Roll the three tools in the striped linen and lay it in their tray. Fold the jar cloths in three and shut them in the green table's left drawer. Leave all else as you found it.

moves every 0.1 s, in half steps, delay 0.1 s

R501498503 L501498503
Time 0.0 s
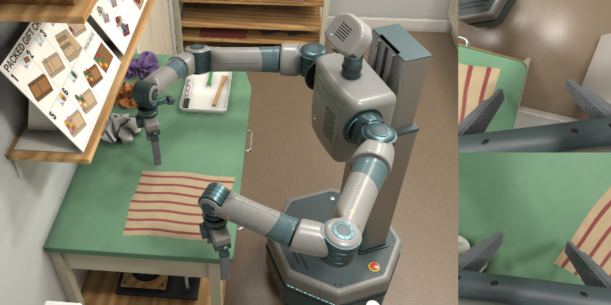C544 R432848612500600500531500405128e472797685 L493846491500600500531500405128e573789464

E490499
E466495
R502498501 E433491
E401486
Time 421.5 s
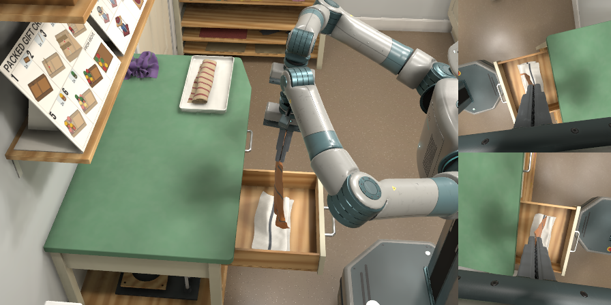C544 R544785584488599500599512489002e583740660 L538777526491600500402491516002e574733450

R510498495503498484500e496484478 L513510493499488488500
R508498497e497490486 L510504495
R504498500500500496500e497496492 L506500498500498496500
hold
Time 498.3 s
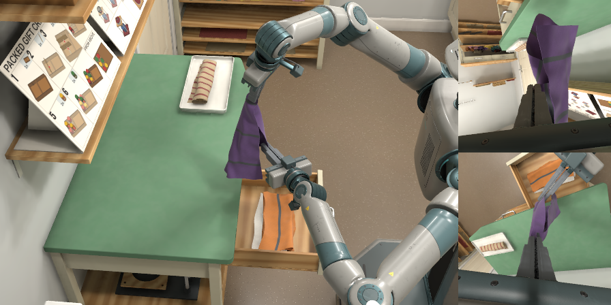C544 R519747559484593534440518422003e588709595 L529795560458515590409500458002e585791420

hold
hold
R505498508496502502500 L504494500496498500500
R507498512494504502500e504492520 L508490495492498501500
R511498517490506505500e507482536 L510482493486496501500
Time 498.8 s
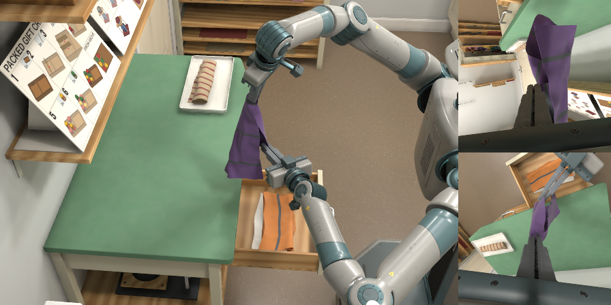C544 R519748559484593533439517422003e588709596 L529794560458515589410500457002e585791420

R514496523486506505500e512478549 L513476491482494501500
R516496527481508508500 L515470487476492500500
R519496533479512508500 L517466483472490500500
R519496535477512510500 L517464481470488500500
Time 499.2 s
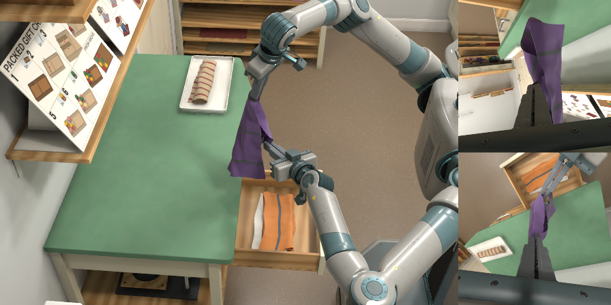C544 R521747563481595526435508424003e590704605 L531790558454525585411494454002e584783419

R521496535477512510500 L519464481470488500500
R521496533477512510500 L519462481470490500500
R521494533477512508500 L517462481468490500500
R520494531477512508500 L513462483468488500500
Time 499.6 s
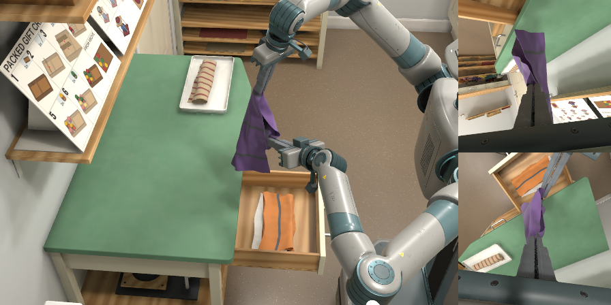C544 R525747569477596514430493429003e593701622 L533784554448540576415485450002e583768420

R520496531478512506500 L509462487468488500500
R520498529478512504500 L503460492470488500500
R520500527478514502500 L500460494470488500500
R520500525480514502500 L494462496470488500500e486418549
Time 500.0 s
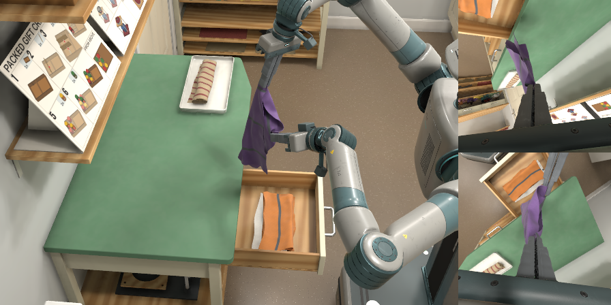C544 R528747574474596503425481437003e596701636 L534777551443553563419475448002e582754425

R522500522480512500500 L492462501468490500500
R522500522480512500500 L490460503468488500500
R522500522480512500500 L490460503470488500500
R522500522480512500500 L488460503470488500500
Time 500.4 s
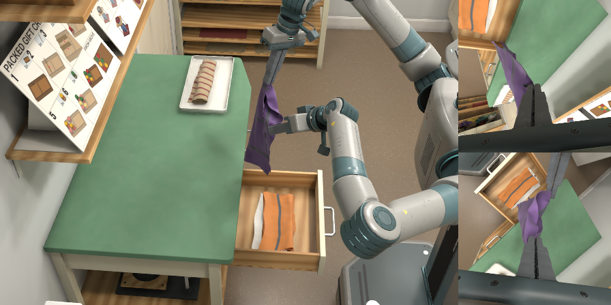C544 R531747578473596493420474446003e599702648 L533770551440564548422465448002e580739434

R522500520480512500500 L488462503470488500500
R522500520482512497500 L490460503468488500500
R522500520482512497500 L490460503468488500500
R520500521480512500500 L490458501470488500500
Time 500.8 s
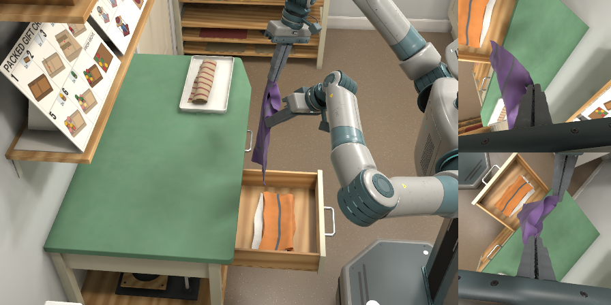C544 R535747582473595484416468456003e602705658 L530763551437572530426455450002e578727446

R519500519480512500500 L490460501470490500500
R519500517482512499500 L490462501474490502500
R517498515486510499500 L492468501476492502500
R513498511490508499500 L496474498482492501500
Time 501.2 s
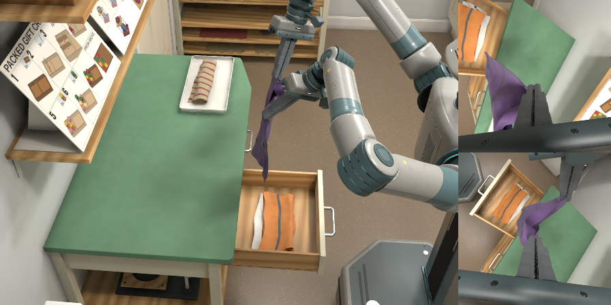C544 R538748585471592475413464466003e606708667 L528757552436575513429447454002e578716458

R511498507492504499500 L498480498488494501500e506476532
hold
R504498500498502500500
L502496498498500502500
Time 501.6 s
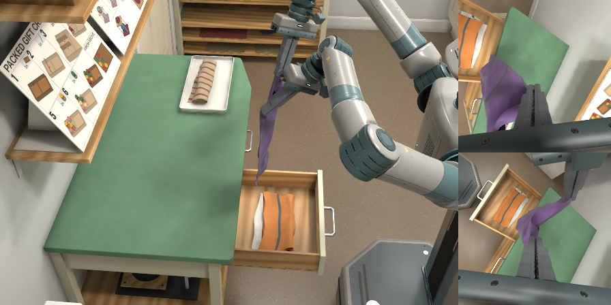C544 R539748587471591471412463470003e608710671 L527754552435576506430444456002e580711464

hold
hold
L502498500500500500500
hold
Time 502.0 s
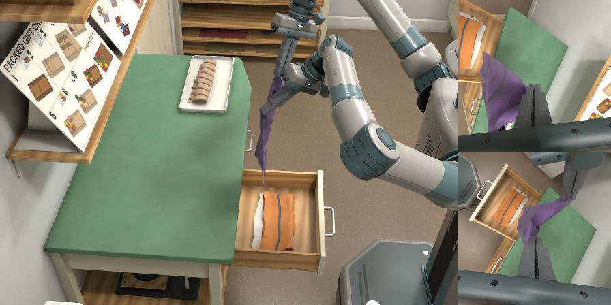C544 R539748587471591471412463471003e608709671 L527754551435576505430443456002e580711464

R502498498
R502498496
L504498498
hold
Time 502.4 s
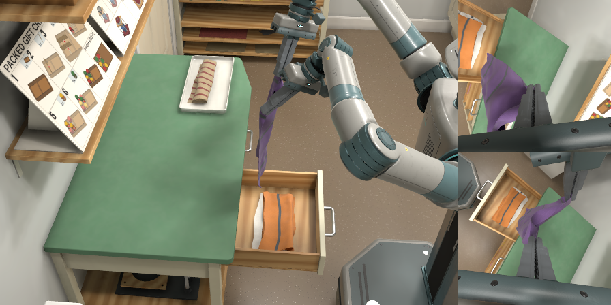C544 R539748586471591471412463471003e608709671 L527754552435576505430443456002e580711464

hold
hold
hold
hold
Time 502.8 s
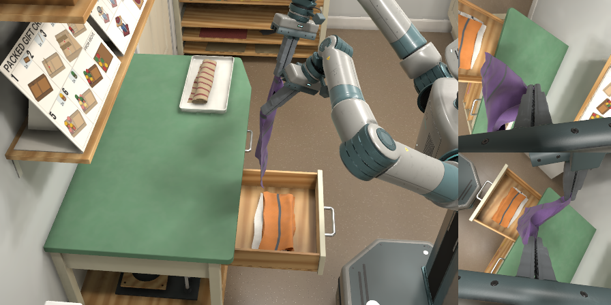C544 R539748586471591471412463471003e608709671 L527754551435576505430443456002e580711464

hold
hold
R502498500500500502520
hold
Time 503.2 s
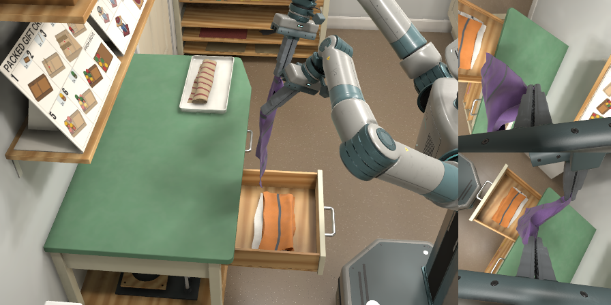C544 R539748586471591471412463471004e608709671 L527754551435576505430443456002e580711464

hold
hold
hold
hold
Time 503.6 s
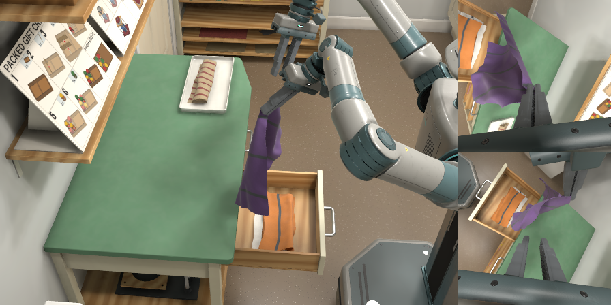C544 R539748586470591471412462471023e608709671 L527754551435576505430443456002e580711464

hold
hold
hold
R505496508500498500500
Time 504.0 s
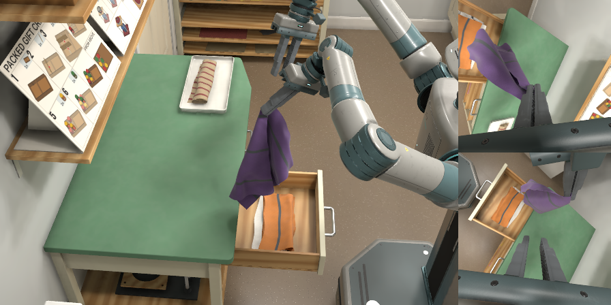C544 R539748586470591471412462471023e608709671 L527754551435576505430443456002e580711464

R505490518500498502500
R509484533498496506500
R510482547499492510500 L500496500
R515492561499484516500
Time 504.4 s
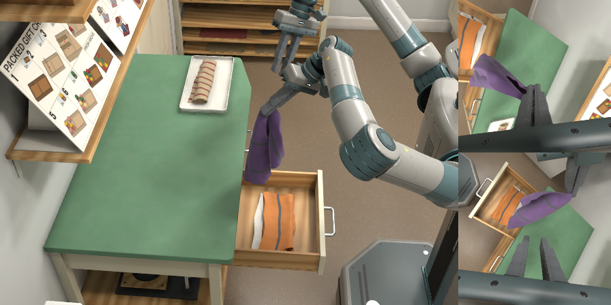C544 R539746590469590470414460469023e609710674 L527754551435576505430443456002e580711464

R517508569502478522500 L496494502
R517526569502474526500e544554583 L494494502
R519536561502472528500e546560581 L494492504
R518540549504470528500 L494492502
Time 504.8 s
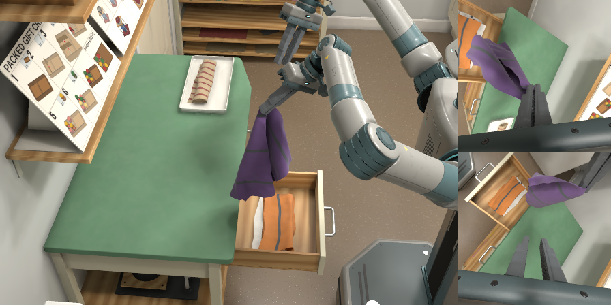C544 R542748603461585466425449458023e616718687 L526753552435576505430443456002e580711465

R515540539506470530500 L496494502
R508538525508470527500 L496494500
R505536514508470527500 L496494502
R502534504510470527500 L496494500
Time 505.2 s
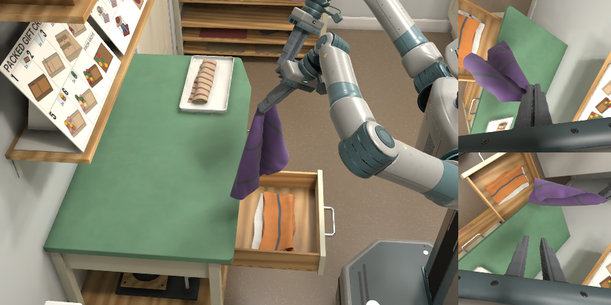C544 R544756610453579461445439443023e624729699 L525752553435576505430443456002e579711466

R502534498510470529500 L496494500
R500532496510472527500 L498494500
R500532496510472527500 L498494500
R500532496510472527500 L498494502
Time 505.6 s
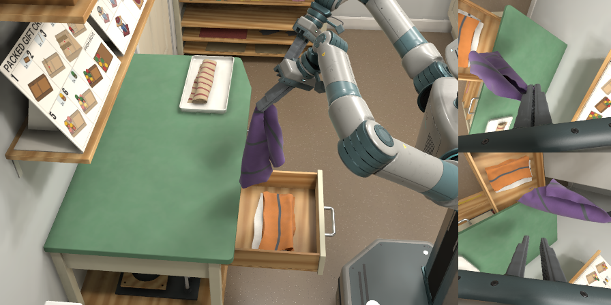C544 R544762610447573456468435431023e627737704 L524751553435576505430443456002e579711466

R500532496510470529500 L498494500
R502532496510470529500e518538521 L498494500
R502532496510470529500 L498494500
R502530496510472527500 L498494500
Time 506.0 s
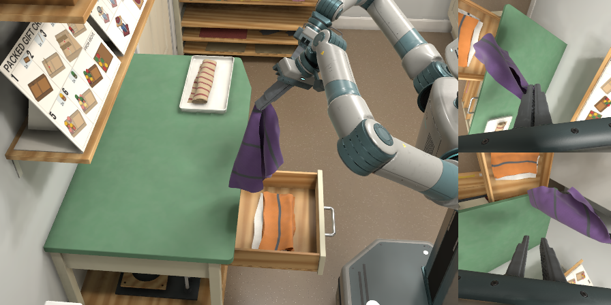C544 R543769610443566451493436423023e630744708 L523751554435576505430443456002e579711467

R502532496510472527500 L498496500
R502534494510472529500 L496496500
R501536490510472529500 L496494502
R499536486510474531500 L496494502
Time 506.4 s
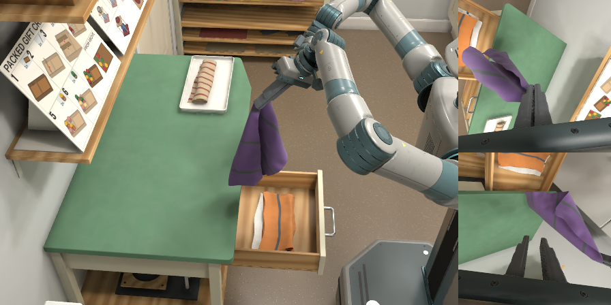C544 R543775609441559444518443420023e633751712 L522750555435576505430443456002e579711468

R498538480511476533500 L498494502
R496538474511480535500 L496494500
R498540468511482535500 L496494500
R497538466511482535500 L496494502
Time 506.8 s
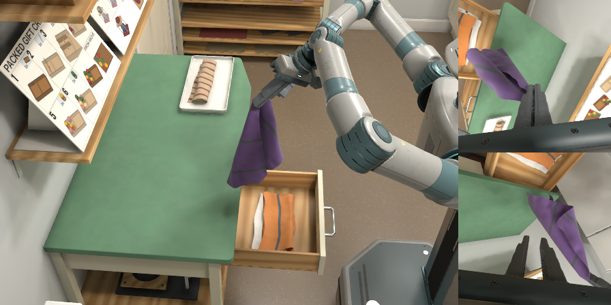C544 R542782606438550439541455421023e635758714 L521749555435576505430443456002e578711469

R497538466511482537500 L498494502
R497538466511482537500e488530501 L498494502
R499540466511484537500 L496494500
R499538464511484537500 L496494500
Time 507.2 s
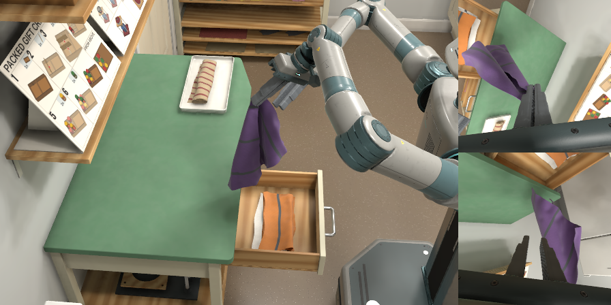C544 R541790600435540435558472424023e633764714 L520749556435576505430443456002e578710470

R499540464511484535500 L496494500
R500534468511484533500 L498496502
R500530472508486529500 L498496502
R502524478506490524500
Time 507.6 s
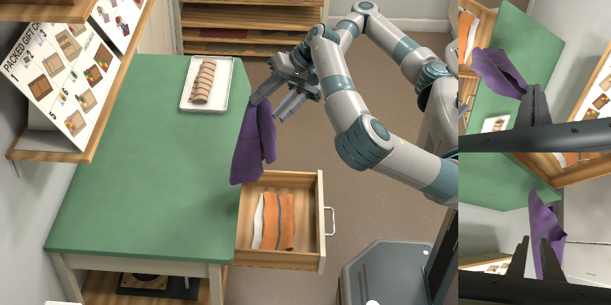C544 R540797594434530431570491429023e629772713 L519748557435576505430443456002e578710471

R501518484505492516500 L500496498
R501510490503496510500
R502502494
L502498498
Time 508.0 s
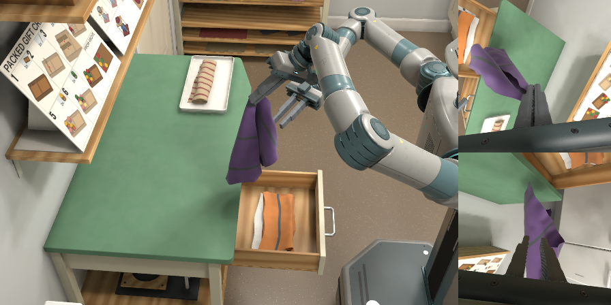C544 R540800592434526429573500432023e628777712 L519748557435576505430443456002e578710471

hold
hold
hold
hold
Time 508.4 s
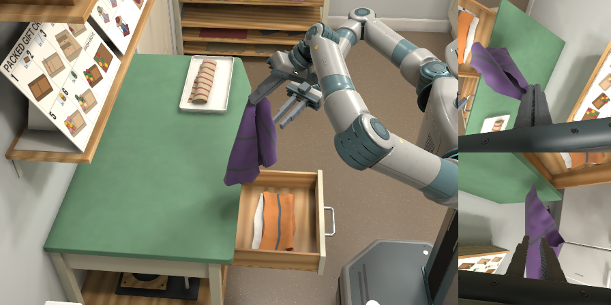C544 R540800592434525429573500432023e628778712 L519748557435576505430443456002e578710471

R500498496 L502498494
hold
L502498494
hold
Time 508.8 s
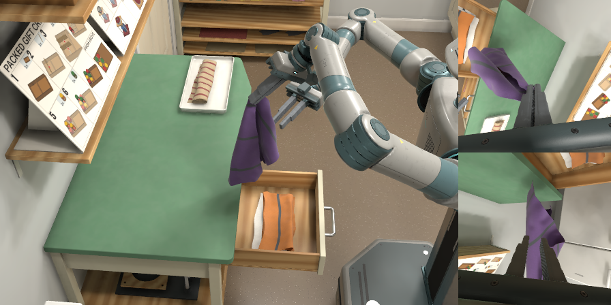C544 R540800591434525429573500432023e628778712 L519748557435576505430443456002e578711471

hold
hold
hold
hold
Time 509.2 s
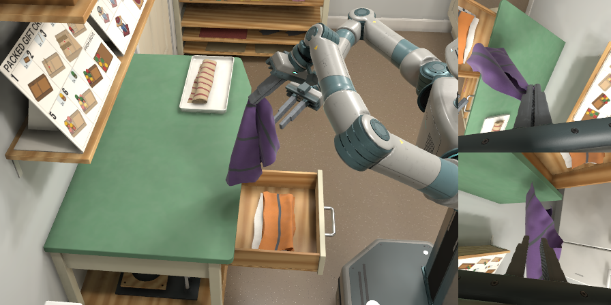C544 R540800592434525429573500432023e628778712 L519748557435576505430443456002e578711471

hold
hold
hold
hold
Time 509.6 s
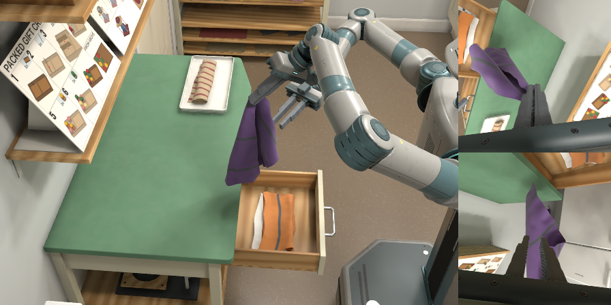C544 R540800592434525429573500432023e628778712 L518748557435576505430443456002e578711471

hold
hold
hold
hold
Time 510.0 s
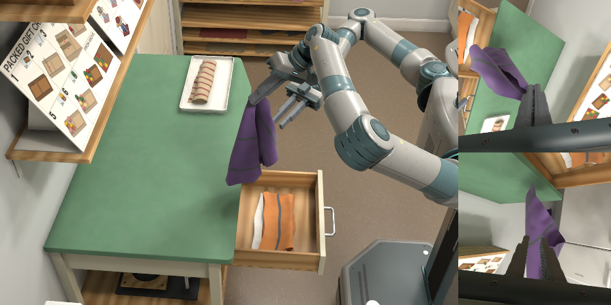C544 R540800592434525429573500432023e628778712 L518748557435576505430443456002e578711471

hold
hold
hold
hold
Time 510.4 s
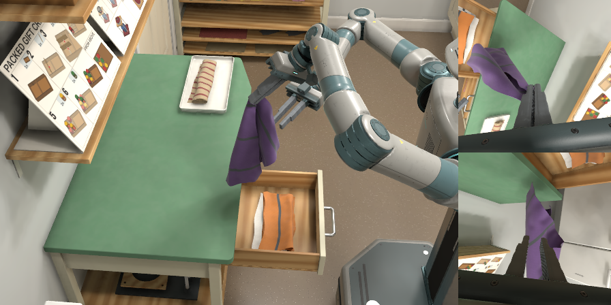C544 R540800592434525429573500432023e628778712 L518748557435576505430443456002e578711471

hold
hold
hold
hold
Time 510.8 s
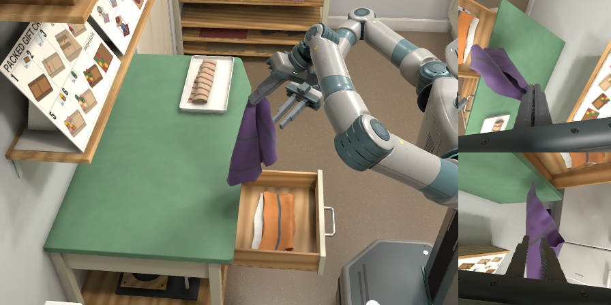C544 R540800592434525429573500432023e628778712 L518748557435576505430443456002e578711471

hold
hold
hold
hold
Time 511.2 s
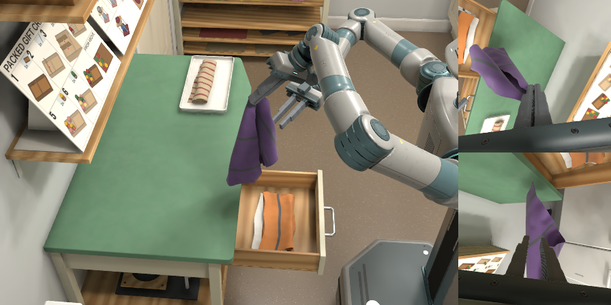C544 R540800592434525429573500432023e628778712 L518748557435576505430443456002e578711471

hold
hold
hold
hold
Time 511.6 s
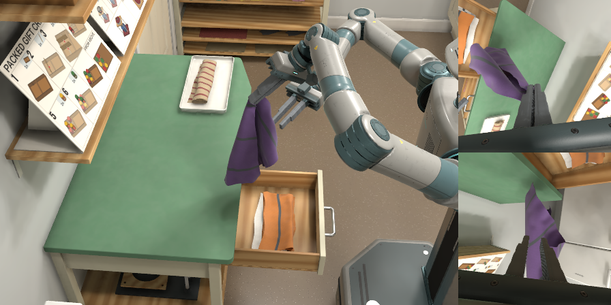C544 R540800592434525429573500432023e628778712 L518748557435576505430443456002e578711471

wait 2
R500496494500494500507
R497496492500488500500
R493494490500482500500
R491492487498478500500
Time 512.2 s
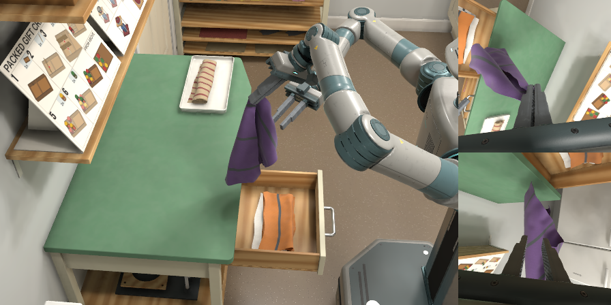C544 R540800591437525427575500434030e627777712 L519748557435576505430443456002e578711471

R491490485496474500500
R489488487496474500500
R487488489498474502500e459388461
R487486489498470502500e452394452
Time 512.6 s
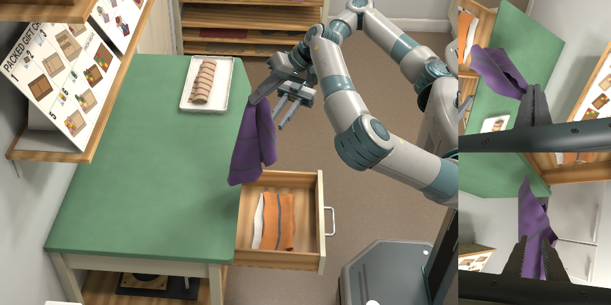C544 R538799589449523418585498447030e623763709 L518748557435576505430443456002e578711471

R487488487498464500500e444414446
R487488485498460500500e438440445
R487490485498460500500e436468447
R487490485496460500500e434490449
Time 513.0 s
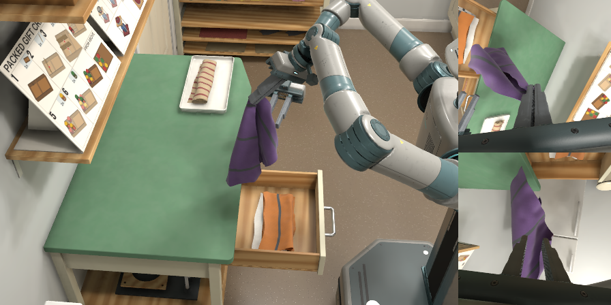C544 R535797587467521408594499466030e615747701 L519748557435576505430443456002e578711471

R489488485496460500500e434510453
R489486487496460500500e432524453
R487486487496460500500e430536451
R487488489496460500500e430540447
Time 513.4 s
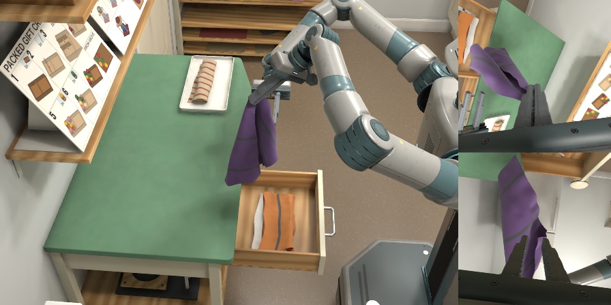C544 R532795585491519402600498491030e604747693 L518748557435576505430443456002e578711471

R487488489496460500500
R487488489496460500500
R487486489496460500500
R489488489496464500500
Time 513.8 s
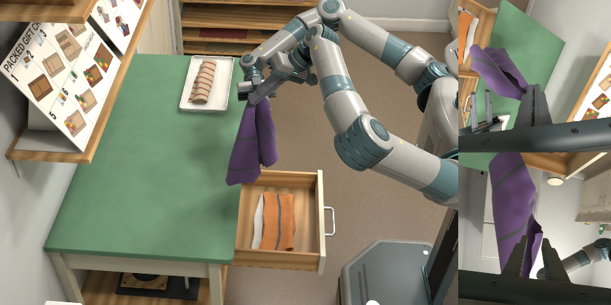C544 R529793584516517403599498516030e591752683 L518748557435576505430443456002e578711471

R491488491496470500500
R494490494496478500500
R496492496498484500500
R498494498498490500500
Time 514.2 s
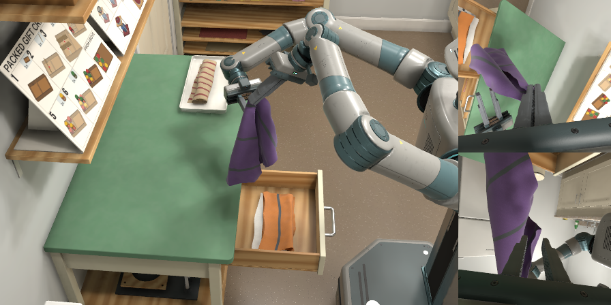C544 R527791582535515408593499536030e581756670 L518748556435576505430443456002e578711471

R502496496
hold
hold
hold
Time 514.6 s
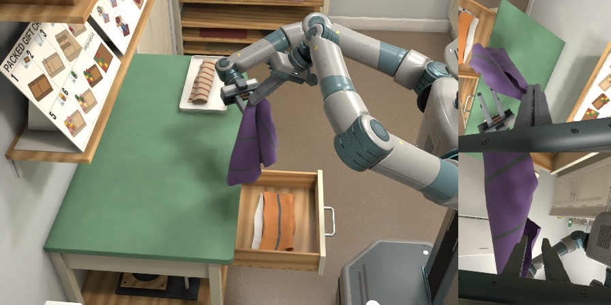C544 R526791582540514409592499540030e579758667 L518748557435576505430443456002e578711471

hold
hold
R502498500
hold
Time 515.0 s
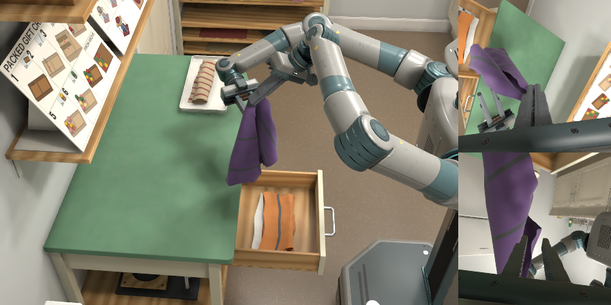C544 R526791582540514409592499540030e579758667 L518748556435576505430443456002e578711471

hold
hold
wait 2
R506498494
R511500487
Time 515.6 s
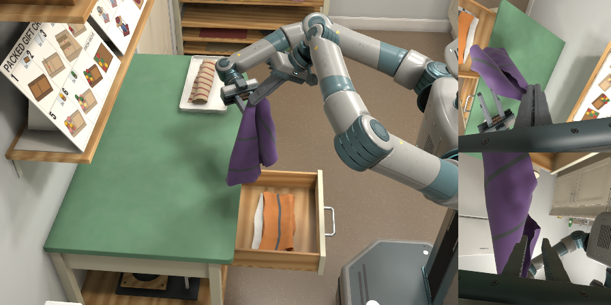C544 R526791582540514409592499540030e579758667 L518748557435576505430443456002e578711471

R517500481
R522500474
R526500468
R531502463500500502500
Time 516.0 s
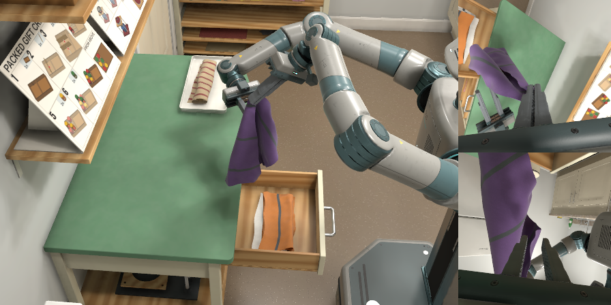C544 R528791579539514409592499540030e579757668 L518748557435576505430443456002e578711471

R533502459
R531504458e502488496
R529504456e499488492
R525506454e497494490
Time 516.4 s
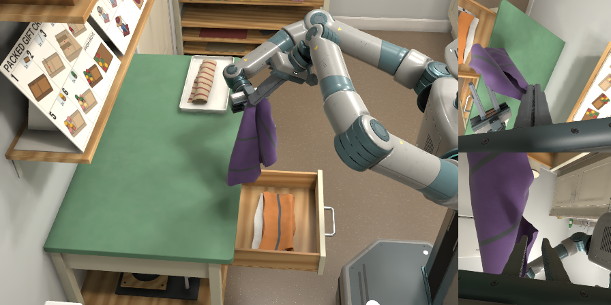C544 R533792572539514409592500540030e580755669 L518748557435576505430443456002e578711471

R523504458
R519502464
R516502473
R510500479
